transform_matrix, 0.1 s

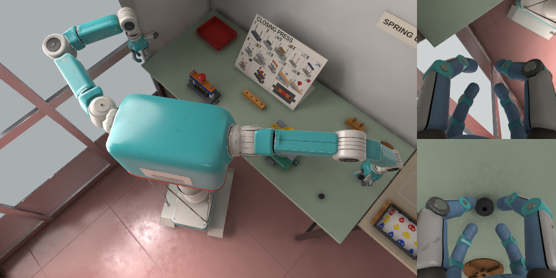R 108 -809 39, 1 0 -100, 98 20 1, 38, tips 0 -26 123, 25 0 123, 0 26 123, -25 0 123. L 415 269 275, 0 0 -100, -34 -94 0, 32, tips 0 23 123, 23 0 123, 0 -22 123, -23 0 123. Base. Camera -342 -263 1258, 37 13 -92, 21 -98 -6
right matrix: -0.198 0.980 0.011 0.108 0.980 0.198 0.002 -0.809 -0.001 0.012 -1.000 0.039; gripper: 0.038; thumb: 0.000 -0.026 0.123; index: 0.025 0.000 0.123; middle: 0.000 0.026 0.123; ring: -0.025 0.000 0.123
left matrix: 0.941 -0.337 0.003 0.415 -0.337 -0.941 0.003 0.269 0.002 -0.004 -1.000 0.275; gripper: 0.032; thumb: 0.000 0.023 0.123; index: 0.023 0.000 0.123; middle: 0.000 -0.022 0.123; ring: -0.023 0.000 0.123
base: 0.000 0.000 0.000

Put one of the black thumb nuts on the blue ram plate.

right matrix: -0.198 0.980 0.012 0.109 0.980 0.198 0.002 -0.810 0.000 0.012 -1.000 0.033; middle: 0.000 0.025 0.123; ring: -0.026 0.000 0.123
left matrix: 0.941 -0.337 0.003 0.415 -0.337 -0.941 0.003 0.269 0.002 -0.003 -1.000 0.275; gripper: 0.031; thumb: 0.000 0.023 0.124; ring: -0.022 0.000 0.123
